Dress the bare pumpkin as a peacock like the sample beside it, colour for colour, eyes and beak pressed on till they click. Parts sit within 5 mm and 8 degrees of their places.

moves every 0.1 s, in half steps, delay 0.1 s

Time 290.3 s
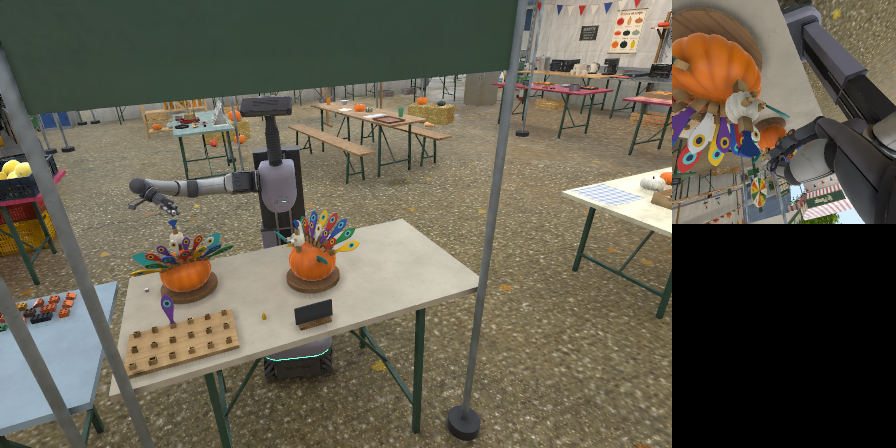C525 R320657620563512423553566554004t512529604i519541604m505549606r491536547e315657699

R456592536508532472500e519476559
R474574512507524478500e509484527
R491556492504518486500e501498506
R504534479503510492500
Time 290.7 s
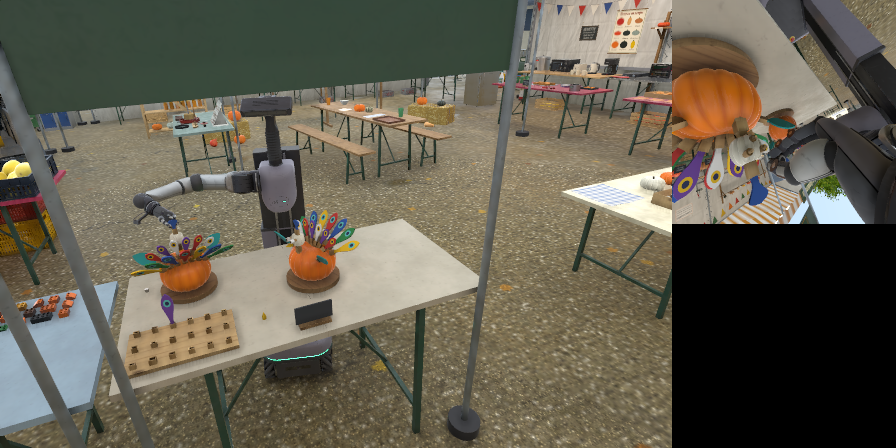C525 R312672625549506413572553545004t512529604i519541604m505549606r491536547e319654711

R512518474502506497500t498507498m500492496
R512506477
R511502483
R506500490
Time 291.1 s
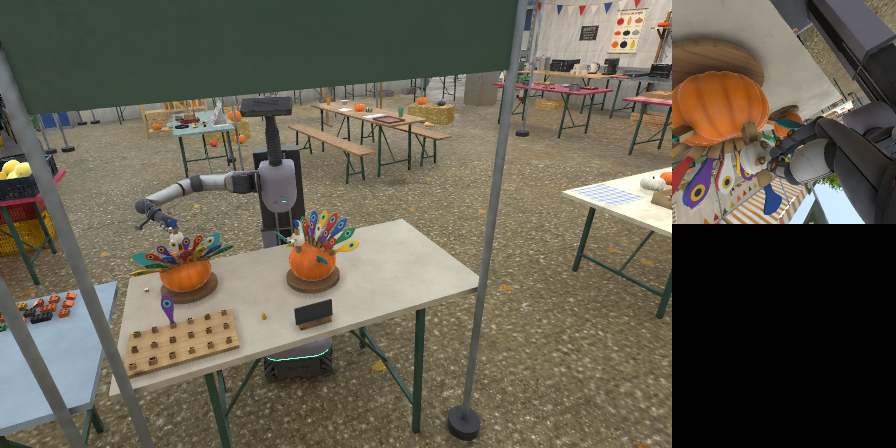C525 R313676621546506411575551542005t512528604i519541604m505549605r491536547e318654710

hold
hold
R504498498
hold
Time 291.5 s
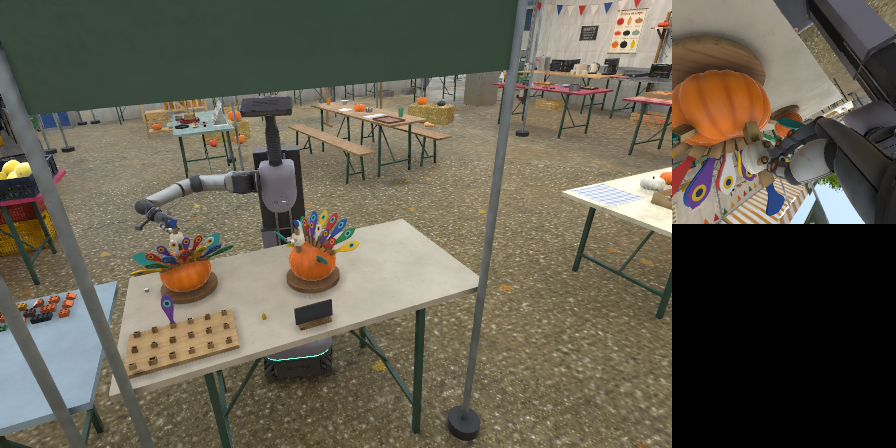C525 R313676620546506411575551542005t512528604i519541604m505549605r491536547e318654710

hold
hold
Rt500508497
hold
R501500498
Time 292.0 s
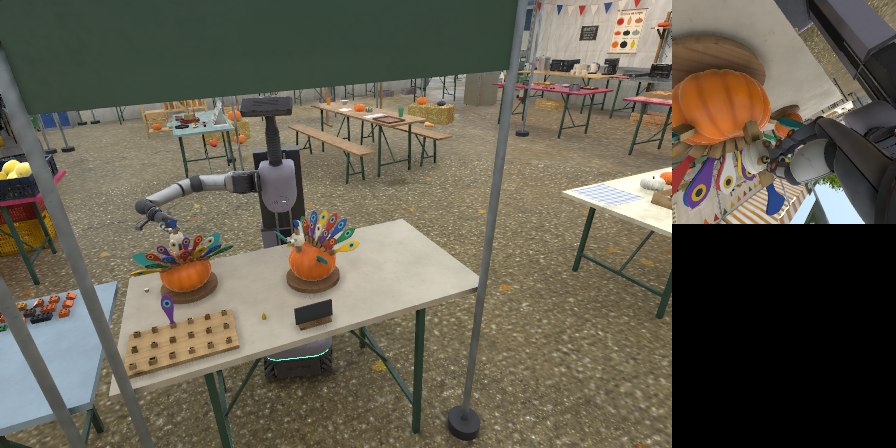C525 R313676620546506412575551543005t512527604i519541604m505549605r491536547e318654710

R502500497
hold
hold
hold
